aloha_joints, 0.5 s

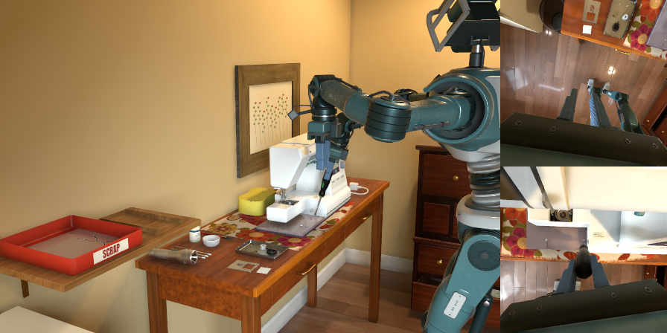R joints 82 36 -96 98 -116 74 -128, 522 -144 950, 30 -3 -95, 25 -96 11, 25. L joints 92 77 -80 123 97 -99 46, 358 328 1095, 1 0 -100, 1 -100 0, 24. Torso joints 469. Base. Camera -138 1598 1382, 48 -85 -21, -87 -49 -2
[1.604, 1.348, -1.396, 2.138, 1.689, -1.734, 0.808, 0.22, 1.426, 0.620, -1.682, 1.712, -2.019, 1.297, -2.234, 0.23, 0.469, 0.000, 0.000, 0.000]

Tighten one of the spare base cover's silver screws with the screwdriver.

[1.602, 1.347, -1.397, 2.138, 1.687, -1.731, 0.807, 0.23, 1.316, 0.630, -1.547, 1.715, -2.084, 1.367, -1.190, 0.00, 0.470, 0.000, 0.000, 0.000]
